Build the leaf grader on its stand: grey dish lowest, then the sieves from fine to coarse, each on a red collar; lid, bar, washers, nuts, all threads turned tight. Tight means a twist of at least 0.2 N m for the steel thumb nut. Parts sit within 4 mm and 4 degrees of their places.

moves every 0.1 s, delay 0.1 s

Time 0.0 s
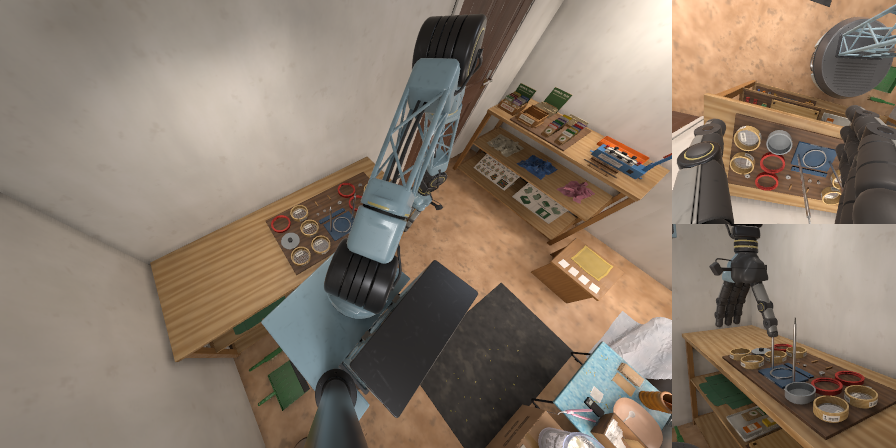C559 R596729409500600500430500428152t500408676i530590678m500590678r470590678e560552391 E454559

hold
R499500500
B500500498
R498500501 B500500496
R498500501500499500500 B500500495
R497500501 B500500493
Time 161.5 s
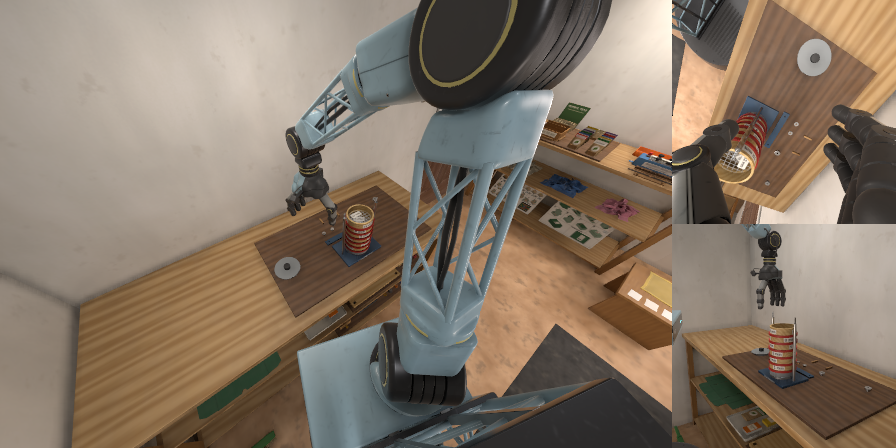C548 R480640396501600500413501549123t500426676i530571678m500572678r470571678e538505320 E483548

R452520481
R455526482
R461534484
R467541487
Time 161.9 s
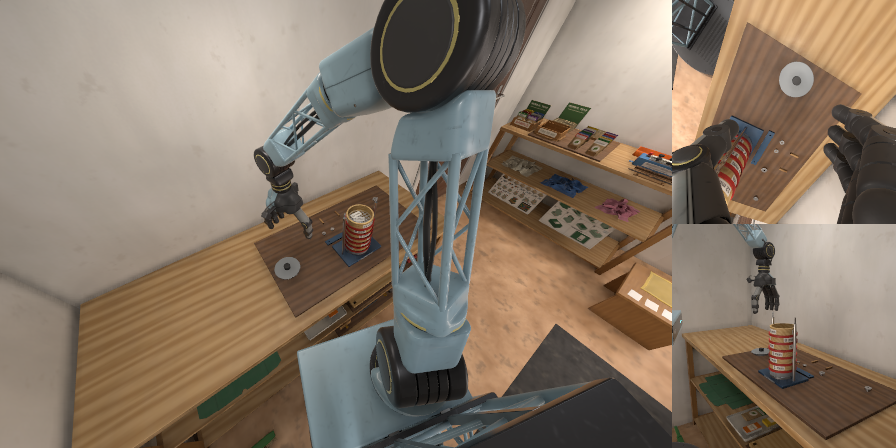C548 R459650387501600500413501548123t500426676i530571678m500572678r470571678e530509328 E483548

R475548490
R483552493
R491554496
R497554499
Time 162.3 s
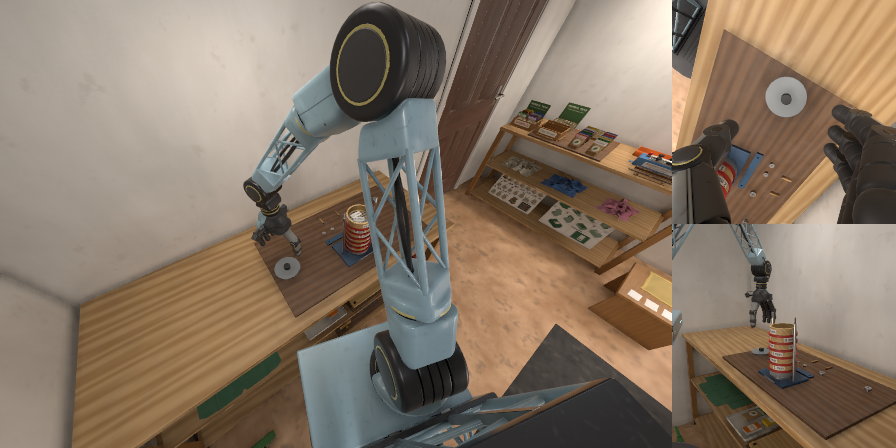C548 R449671383501600499413501548123t500426676i530571678m500572678r470571678e519517341 E483548

R500553500
R501549501e481524525
R501537501
R502524500
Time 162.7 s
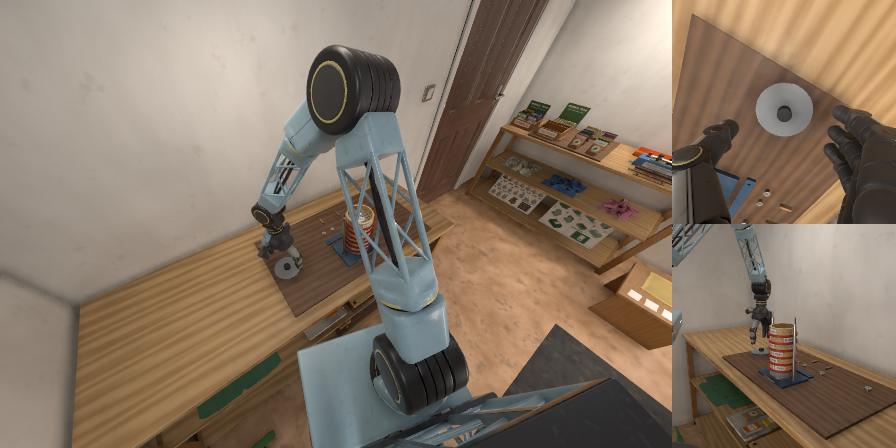C548 R449693383501600499412501548123t500426676i530571678m500572678r470571678e509528353 E483548

R502511500
hold
hold
R500500500
Rt500502500i500498500m500498500r500498500
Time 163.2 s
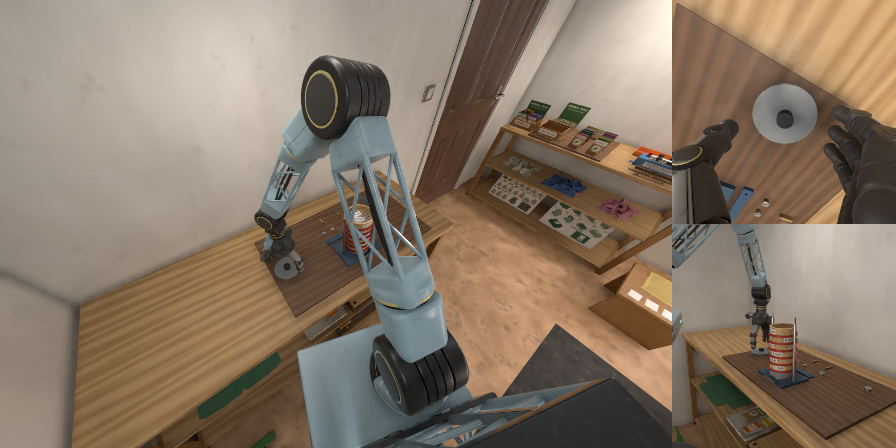C548 R449697383500600500412500548123t500426676i530571678m500572678r470571678e506532356 E483548

R500504500t500505500i500495500m500495500r500495500
R500508500t500509500i500491500m500491500r500491500
R500509500t500511500i500489500m500489500r500489500
R500509500t500509500i500488500m500489500r500489500
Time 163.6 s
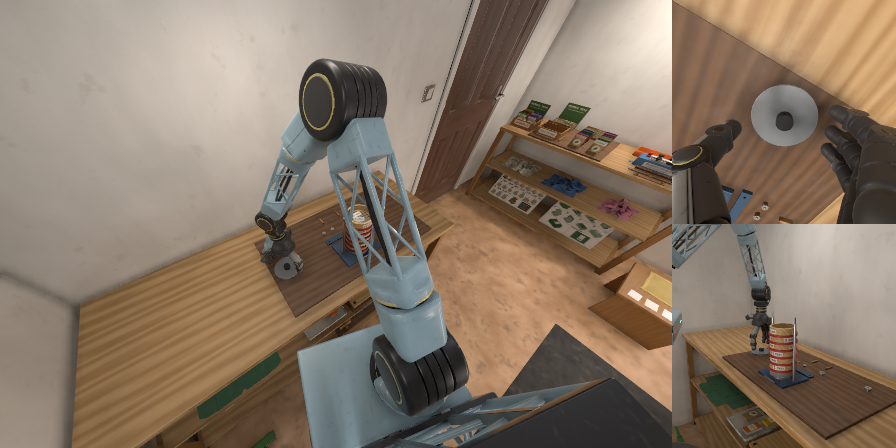C548 R449700383500600500412500548111t500431676i530565678m500566678r470565678e505533357 E483548

R500508500t500507500i500489500m500489500r500489500
R500507501t500505500i500489500m500489500r500489500
R500505501t500506500i500488500m500488500r500488500
R500505500t500508500i500488500m500488500r500488500
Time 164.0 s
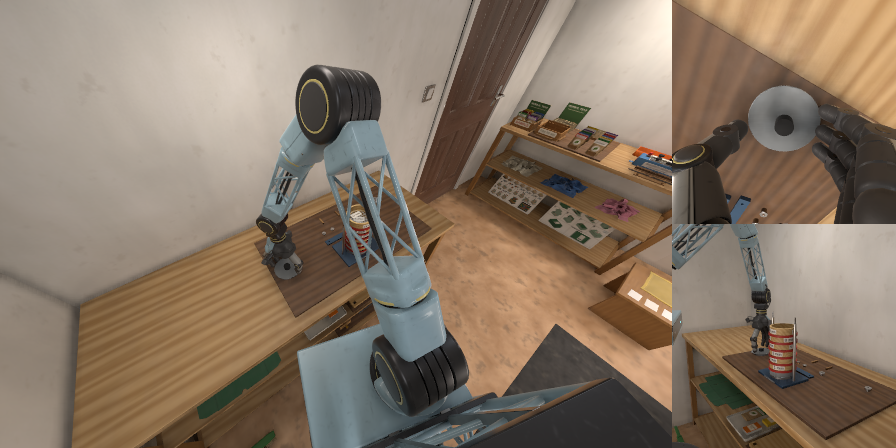C548 R449703383500600500412500548090t500439676i530552678m500552678r470552678e503535358 E483548

R500504499t500509500i500488500m500488500r500488500
R500503500t500510500i500488500m500488500r500488500
R501501500t500510500i500489500m500488500r500488500
Rt500511500i500495500m500495500r500495500
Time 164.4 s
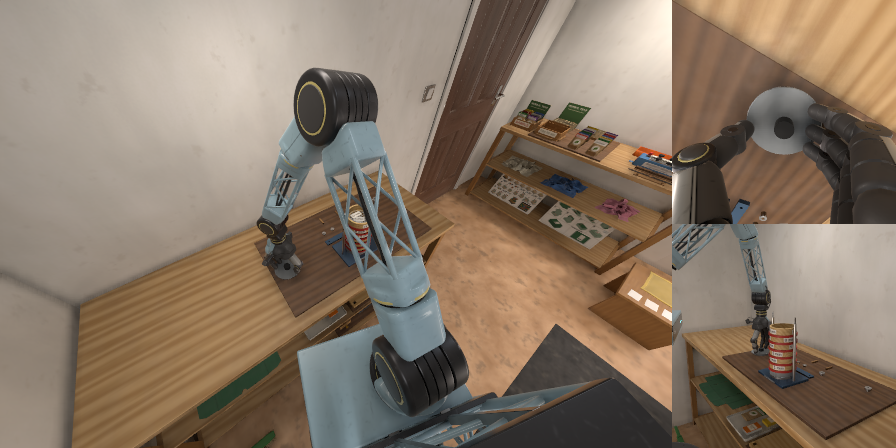C548 R449705383500600500412500548067t500448676i530538678m500538678r470538678e502536359 E483548

Rt500511500i500495500m500495500r500495500
Rt500512500
Rt500501500i500499500m500499500r500499500
Rt500503499i500497500m500497500r500497500
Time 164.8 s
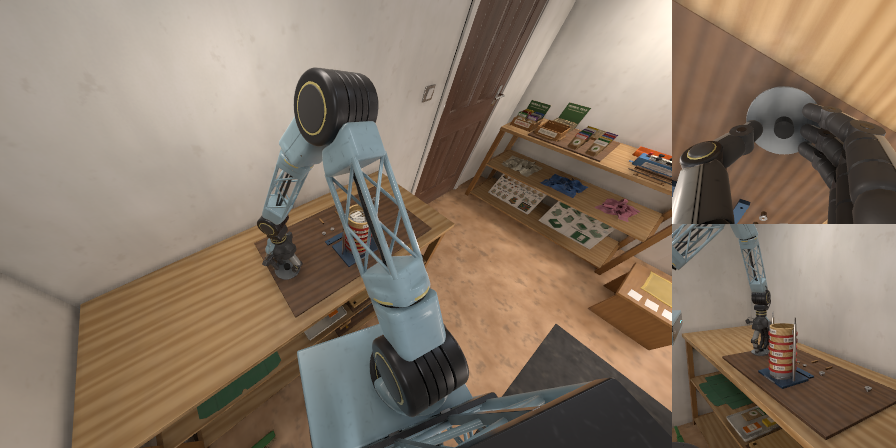C548 R449705383500600500412500548049t500460676i530532678m500533678r470532678e502536359 E483548

Rt500505498i500494499m500494499r500494499
Rt500501500i500500501m500499500r500499500
Rt500503500i500498500m500498500r500498500
Rt500505501i500496501m500496501r500496501
Rt500509500i500492500m500492500r500492500
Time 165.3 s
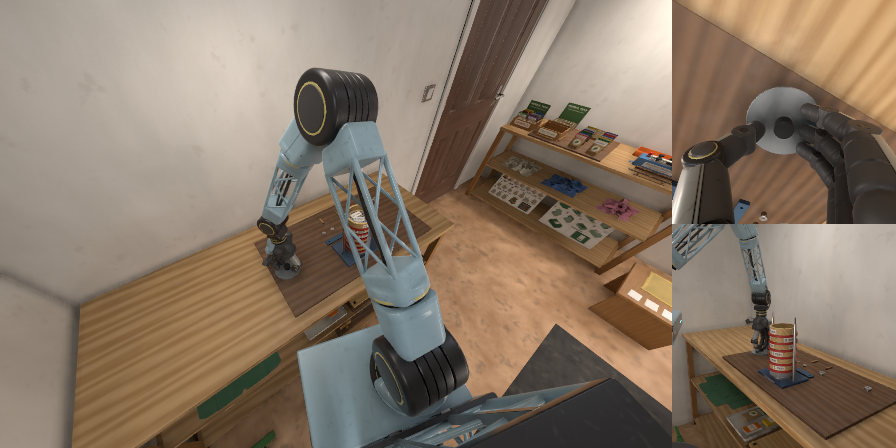C548 R449705383500600500412500548044t500463676i530529678m500529678r470529678e502536359 E483548

Rt500511500i500489500m500489500r500489500
Rt500512500i500494500m500495500r500494500
Rt500512500i500495500m500499500r500495500
Rt500500499i500499500m500499500r500500499
